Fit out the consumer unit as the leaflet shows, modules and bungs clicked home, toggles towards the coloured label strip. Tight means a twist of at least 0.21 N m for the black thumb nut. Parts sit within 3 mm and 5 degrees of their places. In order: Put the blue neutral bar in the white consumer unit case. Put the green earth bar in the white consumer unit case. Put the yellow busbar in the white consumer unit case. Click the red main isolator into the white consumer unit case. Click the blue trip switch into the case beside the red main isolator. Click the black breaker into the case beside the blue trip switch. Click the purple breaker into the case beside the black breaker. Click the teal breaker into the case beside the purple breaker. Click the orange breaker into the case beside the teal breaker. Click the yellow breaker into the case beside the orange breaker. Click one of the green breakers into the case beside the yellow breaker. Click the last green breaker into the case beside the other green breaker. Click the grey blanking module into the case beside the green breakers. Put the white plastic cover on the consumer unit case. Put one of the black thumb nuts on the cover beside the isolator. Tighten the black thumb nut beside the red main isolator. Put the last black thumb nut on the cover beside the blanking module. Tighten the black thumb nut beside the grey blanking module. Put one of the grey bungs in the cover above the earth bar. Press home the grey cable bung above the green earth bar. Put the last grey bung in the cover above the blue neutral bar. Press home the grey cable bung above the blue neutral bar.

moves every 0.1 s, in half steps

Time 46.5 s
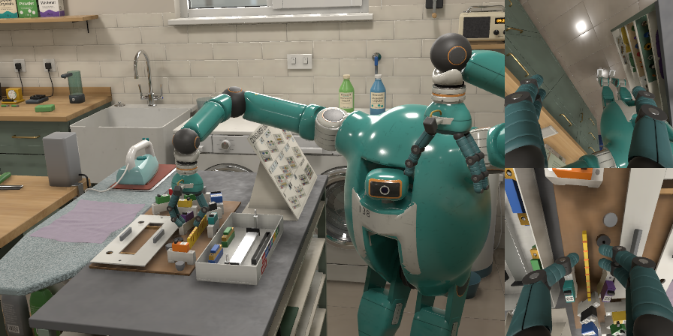C518 R447669663495600501402494521028t500477645i512522646m488522647e483598728 L586600534499600500428500570126t500575645i512426647m488426647e652575542

Rm500501500
R500500500
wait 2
R503512502t500505500i500495500m500495500
R505526503501498498500
R504532505t500505500m500495500
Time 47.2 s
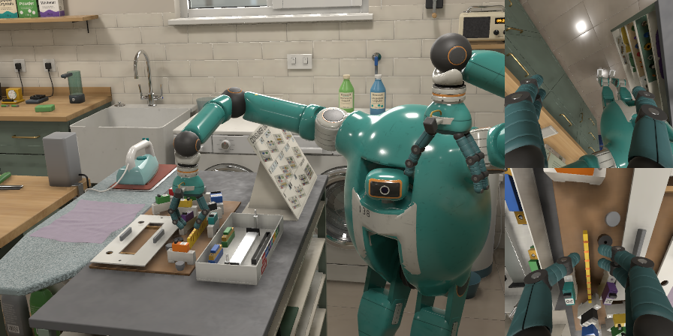C518 R447671663495600501402495521026t500478646i512521646m488521647e483599728 L586600534499600500429500570126t500575645i512426647m488426647e652575542

R502530501t500505500i500495500m500495500
R502526501t500505500i500495500m500495500
R502520501t500505500m500495500
Rt500505500i500495500m500495500
Rt500505500i500495500m500495500
